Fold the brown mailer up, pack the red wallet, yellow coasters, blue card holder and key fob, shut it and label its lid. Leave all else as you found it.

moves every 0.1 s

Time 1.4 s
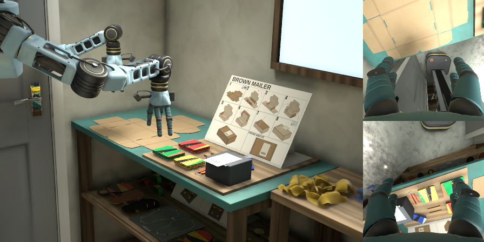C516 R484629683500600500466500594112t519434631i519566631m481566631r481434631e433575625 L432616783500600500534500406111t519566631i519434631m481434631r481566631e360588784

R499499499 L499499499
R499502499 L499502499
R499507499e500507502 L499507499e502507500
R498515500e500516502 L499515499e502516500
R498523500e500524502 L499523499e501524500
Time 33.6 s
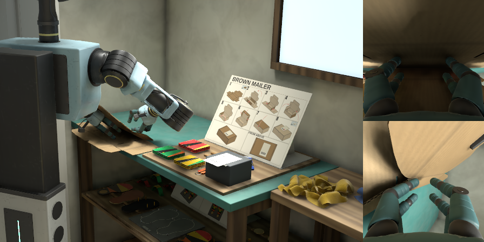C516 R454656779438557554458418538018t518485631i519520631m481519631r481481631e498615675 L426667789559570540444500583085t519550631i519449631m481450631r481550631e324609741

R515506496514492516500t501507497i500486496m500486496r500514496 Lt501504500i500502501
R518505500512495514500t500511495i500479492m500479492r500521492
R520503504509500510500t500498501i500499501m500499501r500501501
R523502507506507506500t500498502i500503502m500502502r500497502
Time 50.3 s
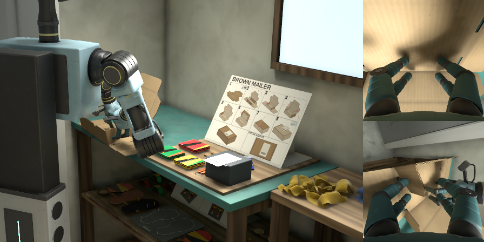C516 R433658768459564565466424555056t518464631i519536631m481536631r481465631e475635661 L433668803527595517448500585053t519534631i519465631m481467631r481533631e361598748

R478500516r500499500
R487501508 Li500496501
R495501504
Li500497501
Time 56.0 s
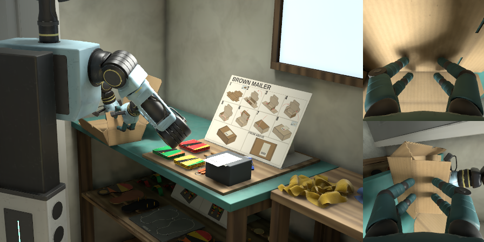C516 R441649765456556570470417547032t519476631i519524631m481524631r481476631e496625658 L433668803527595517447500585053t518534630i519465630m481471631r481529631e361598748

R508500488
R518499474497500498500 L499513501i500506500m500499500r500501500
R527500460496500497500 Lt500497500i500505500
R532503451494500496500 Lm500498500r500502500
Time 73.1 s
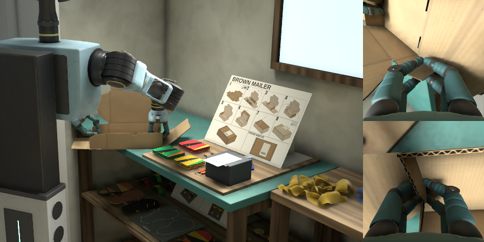C516 R479670769501600501400501497000t518492631i519505629m481506630r481493631e491603694 L412665778563572528434569471000t518506631i519493631m481494630r481507630e309605735

L524501466501513496500
L528502474501517494500
L533501484502520493500m500503499
L537501492502520493500r500496499
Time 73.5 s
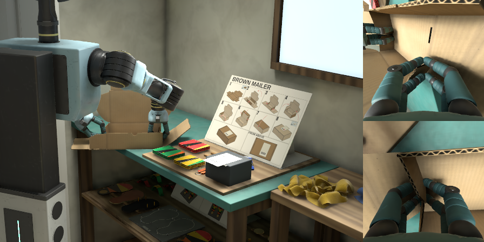C516 R479670769501600501400501497000t518492631i519505629m481506630r481492631e491603694 L421665769572567516434574485000t519506631i519492631m481500628r481511631e312607736

L540500502501516495500t500494497i500509496m500504498r500489496
L541501509500510497500t500490495i500517492m500505498r500481491
R497513499 L534500514500505498500t500490495i500517491r500479490
L522500516i500517492m500506498
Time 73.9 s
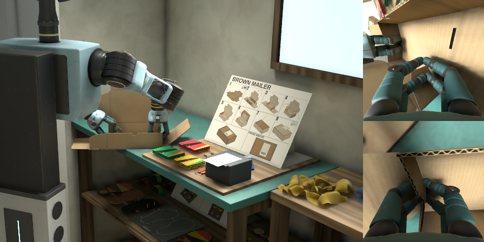C516 R479670769501600501400501497000t518492631i519505629m481506630r481493631e491603694 L434665771576564508436577493000t519505630i519494630m481502626r481511632e323608741

L509500512m500506497
Lt500490496
Lm500507497
L500501502t500489495i500517492
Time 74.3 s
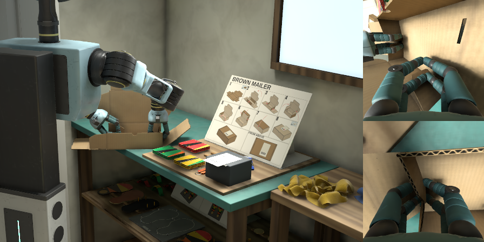C516 R479670769501600501400501497000t518492631i519505629m481506630r481493631e491603694 L436665773576564508436577494000t519505631i519494631m481501627r481511632e326608742

Lt500495498i500509496m500499501r500489495
Lt500498499i500505498m500495502r500493497
Li500504498r500494497
hold
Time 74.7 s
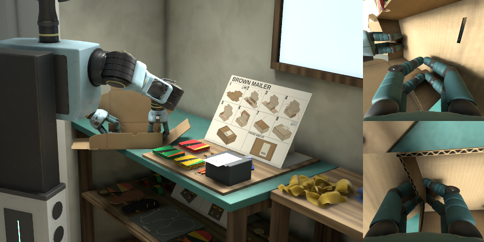C516 R479670769501600501400501497000t518492631i519505629m481506630r481493631e491603694 L436665774576564508436577494000t519506631i519493631m481496629r481509631e326608742

Lr500495498
Lt500498499
hold
hold
hold
Li500504498
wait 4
L498500497e497496501
L494500492
L484499485500498501500t500500499i500501498m500499500r500498499
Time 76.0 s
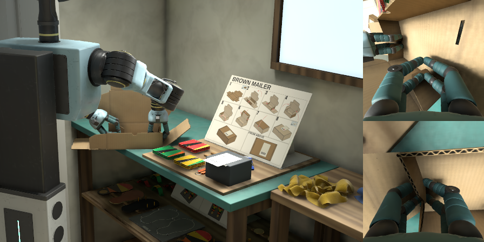C516 R479670769501600501400501497000t518492631i519505629m481506630r481493631e491603694 L435665772576564508436577494000t519506631i519493631m481495629r481508631e325607742

L475498478500496502500t500505500i500496500m500495501r500502500
L470498478499494502500t500510500i500490500m500491501r500507500
L470498481499492503500i500491501r500507501
L471498484498490503500t500508501i500491501m500491501r500508501
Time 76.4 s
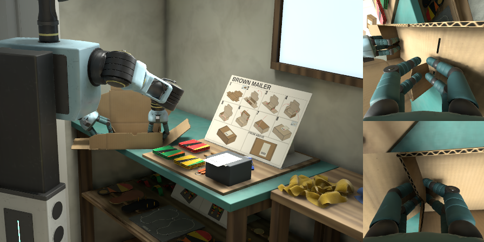C516 R479670769501600501400501497000t518491631i519505629m481506630r481493631e491603694 L425664765574566513435575489012t519514631i519486631m481488630r481513631e314606738

L472498485498490503500t500506500i500493500m500493500r500507500
L473497484499490503500t500505500m500494501r500506500
L474497484499490504500t500504500i500495500m500494501r500505500
L475496482499490504500t500504500i500496500m500495500r500504500
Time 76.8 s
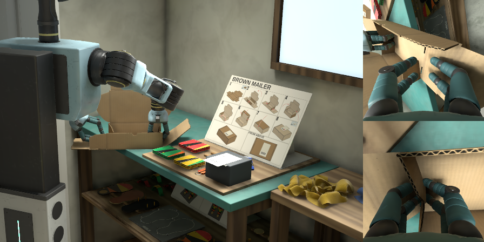C516 R479670769501600501400501497000t518491631i519505629m481506630r481493631e491603694 L415663759569569521434572480025t519521631i519479631m481480631r481520631e305606732

L476496482499490504500t500505500i500495500m500494500r500506500
L479496479499491503500
L484496478499492503500t500504500i500496500m500495500r500505500
L491496474499494502500t500503500i500496500m500496500r500504500
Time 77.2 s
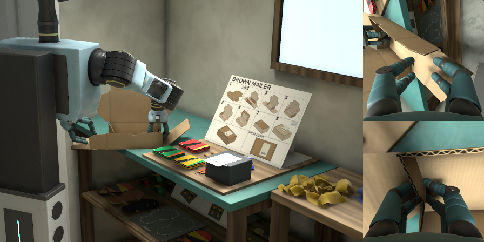C516 R479670769501600501400501497000t518491631i519505629m481506630r481493631e491603694 L407661752563572528434569471035t519526631i519475631m481475631r481526631e299605726

L498497471t500504500i500495500m500495500r500505500
L506497470500498500500t500504500m500496500r500504500
L513497472500499500500t500504500i500496500m500496500r500504500
L522498480t500504500i500495500m500495500r500505500
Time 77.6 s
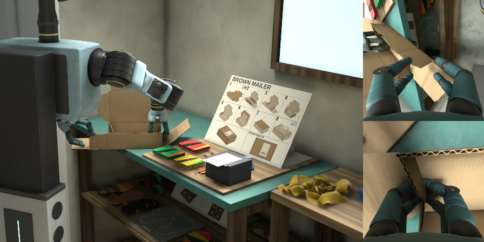C516 R479670769501600501400501497000t518491631i519505629m481506630r481493631e491603694 L408660741562573530434569469044t519531631i519470631m481470631r481530631e299609723

L529498490t500504500i500495500m500495500r500505500
L532499503t500504500i500496500m500496500r500504500
L529498515e527511514
L519499530500502500500
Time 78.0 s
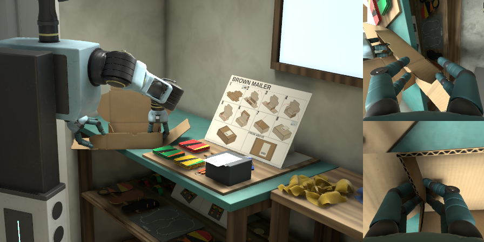C516 R479670769501600501400501497000t518492631i519505629m481506630r481493631e491603694 L417659740562573530434568469053t519535631i519466631m481466631r481534631e308616725

L509500541500503499500i500499500
L508500544501508497500
L513500540501514495500
L521499530502519494500
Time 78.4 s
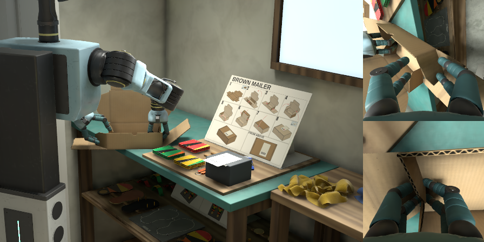C516 R479670769501600501400501497000t518492631i519505629m481506630r481493631e491603694 L423659754566571525433570475054t519536631i519465631m481465631r481536631e311612732

L526498520502521493500
L533498510502518493500
L538499503501514494500
L538499498501509496500
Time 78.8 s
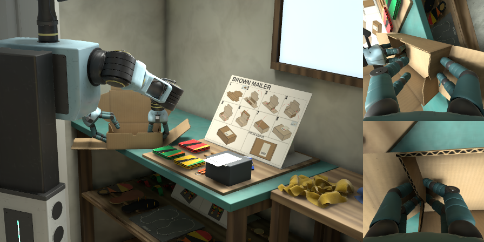C516 R479670769501600501400501497000t518491631i519505629m481506630r481492631e490603694 L432658758575566510435575491059t519540631i519465631m481465631r481537631e318609738

L535501495i500505499m500505499r500496499
L521501493t500493500i500510499m500510499r500491499
L509500496t500498500i500499500m500499500r500501500
Lr500503500
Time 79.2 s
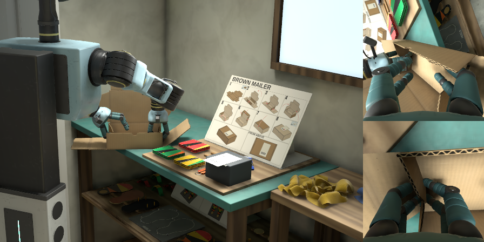C516 R479670769501600501400501497000t518492631i519505629m481506630r481493631e491603694 L442658756576564508436576494048t519534631i519470631m481471630r481531631e325611740

hold
Lr500502500
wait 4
Lt500501500
L498501501
L493501502
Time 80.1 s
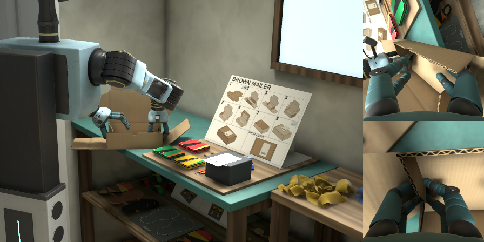C516 R479670769501600501400501497000t518492631i519505629m481506630r481493631e491603694 L441658756576564508436577494054t519536631i519465631m481465631r481535631e325611740

L476501502500502499500
L457501502500504498500t500500501r500499500
L441502500500504496500
L435502496500503494500i500501500m500501500
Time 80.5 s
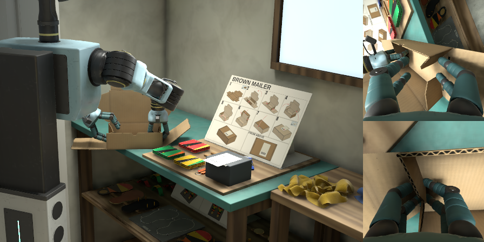C516 R479670769501600501400501497000t518492631i519505629m481506630r481493631e491603694 L429658757578563506437578497055t519536632i519465631m481465631r481535631e314606738

L434504490500500492500t500496499i500506500m500506500r500494500
L436505485501498491500t500497499i500503500m500502500r500498500
L445507485501496491500t500496499i500505500m500505500r500495500
L455509489501495492500t500499500i500499500m500499500r500501500
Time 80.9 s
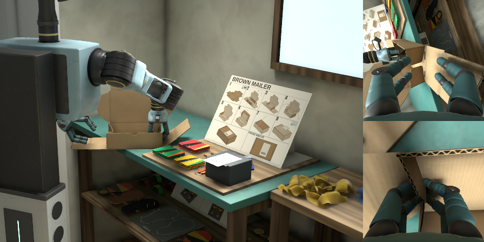C516 R479670769501600501400501497000t518491631i519505629m481506630r481493631e491603694 L406659752584554507446584497048t519533631i519468631m481468631r481532631e295596728

L462511493501495493500i500499500m500499500r500501500
L463514494501496493500t500499500i500499500m500499500r500501500
L461518496501496492500t500499500r500499500
L459521497501495491500i500501500m500501500
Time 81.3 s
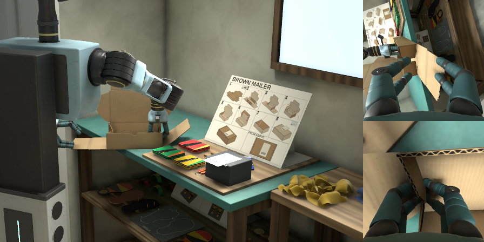C516 R479670769501600501400501497000t518491631i519505629m481506630r481493631e491603694 L395663749587548512452588495047t519532631i519468631m481468631r481532631e287598714

L461530502502494490500t500498500i500504500m500504500r500496500
L465541506502492489500t500494499i500510498m500510498r500490498e511545440
L476548509502492489500t500498500i500503500m500503500r500497500e527556444
L490549510501492490500t500494499i500508499m500508499r500492499e538556458
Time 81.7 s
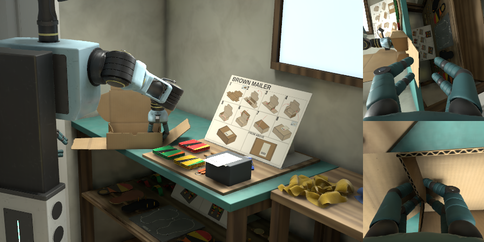C516 R479670769501600501400501497000t518491631i519505629m481506630r481493631e491603694 L382673750591536518464593494038t519528630i519473630m481473630r481526630e289611695

L501538508t500502501i500497501m500497501r500503501e534541477
L505521505500497497500e520522491
Lr500505501
Lt500501500
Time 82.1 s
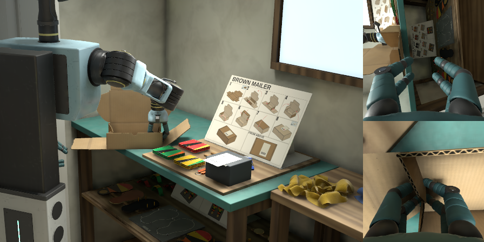C516 R479670769501600501400501497000t518491631i519505629m481506630r481493631e491603694 L381685752593529524472596493040t519529631i519472631m481472631r481528631e297622689

hold
hold
Rt500518491i500478487m500477487r500526485 L506501502
Rt500523488i500471481m500471481r500532479 L514500503
Rt501523487i500471480m500471480r500532478 L521495504
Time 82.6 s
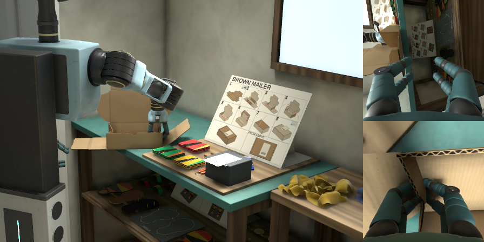C516 R479670769501600501400501497000t518492630i519505629m481506630r481493631e491603694 L383685752593529524472596493041t519529631i519472631m481471631r481529631e298623689

Rm500471480r500532478 L525489504
L522477505500501501500
L517464505499503503500e481479523
L514455507499504506500i500499500
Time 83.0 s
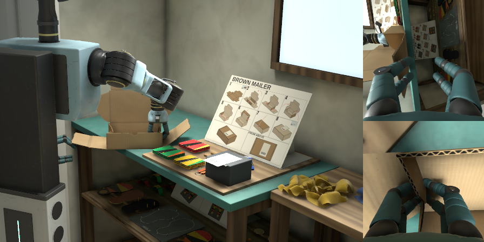C516 R479670769501600501400501497000t518492630i519505629m481506630r481493630e491603694 L390677754592531523470595493041t519529631i519472631m481471631r481529631e296621693

L517452507498505508500
L523454507498506509500
L528457507498506509500
L532462509498506509500
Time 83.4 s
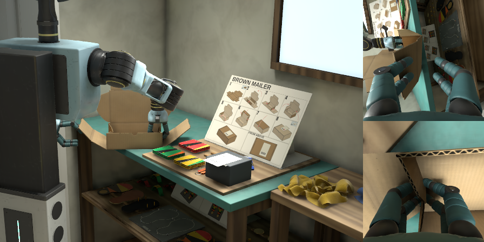C516 R479670769501600501400501497000t518492630i519505629m481506630r481493630e491603694 L398661756590541516460591494041t519529631i519472631m481471631r481529631e290606712

L536466510498506509500i500498500e514473550
L541472511498505509500
L545479511498504509500i500497500
L543486511498503511500
